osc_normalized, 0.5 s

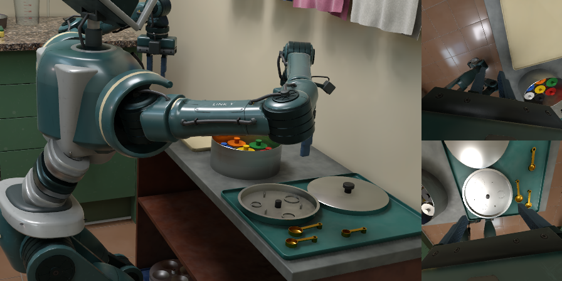R 415 -260 944, 1 0 -100, -4 -100 0, 110. L 340 296 970, 1 0 -100, 79 -61 1, 27. Base. Camera -472 -1311 1441, 50 79 -35, 85 -52 6

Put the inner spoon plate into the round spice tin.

[-0.007, 0.081, -0.401, 0.002, 0.013, -0.066, -0.03, 0.000, 0.000, 0.000, 0.000, 0.000, 0.000, 0.50, 0.000, -0.002, 0.000]
